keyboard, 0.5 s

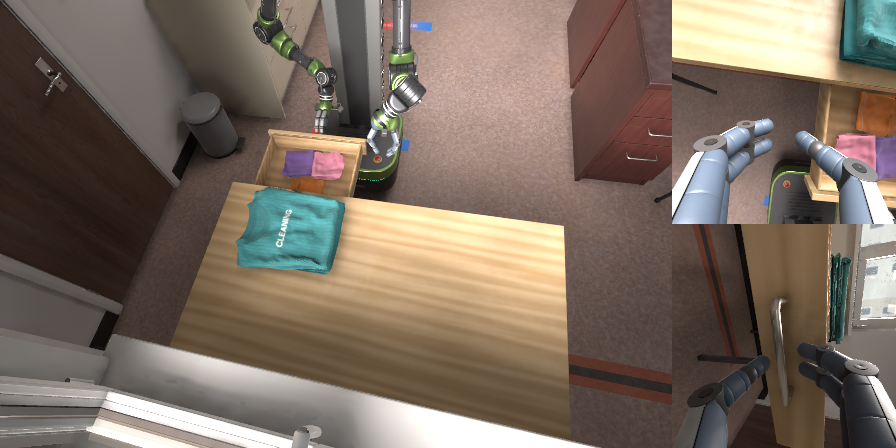R -220 1314 1106, -21 28 -94, -6 -96 -27, 30, tips 0 -24 146, 12 23 146, -12 23 147. L 40 1101 827, -8 94 -33, -98 -2 18, 24, tips 0 21 145, 12 -20 146, -12 -20 146. Base. Camera 2022, -10 89 44, 99 11 0

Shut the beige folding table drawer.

R> a4 f1 s16
